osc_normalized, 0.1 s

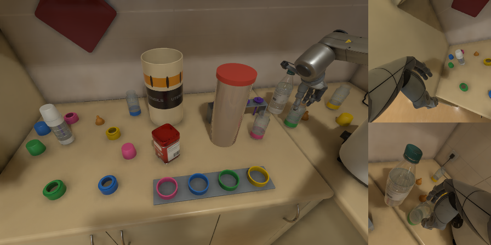R 654 -564 114, 0 0 -100, 34 -94 0, 52, tips 13 17 134, 26 85 136, 6 85 135, -11 43 72. L 350 362 402, -1 0 -100, -71 -71 1, 59, tips 12 -13 134, 26 -89 135, 6 -89 135, -11 -43 71. Base. Head -8 42. Camera 137 -12 546, 73 -10 -67, -14 -99 0

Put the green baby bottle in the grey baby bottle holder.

[0.000, 0.000, 0.000, 0.000, 0.000, 0.000, 0.15, 0.002, 0.007, 0.000, 0.000, -0.013, 0.000, 0.000, -0.013, 0.000, 0.000, 0.000, 0.000, 0.000, 0.000, 0.000, 0.000, 0.000, 0.000, -0.16, 0.000, 0.000, 0.000, 0.000, 0.000, 0.000, 0.000, 0.000, 0.000, 0.000, 0.000, 0.000, 0.000, 0.000, 0.000, 0.000, 0.000]
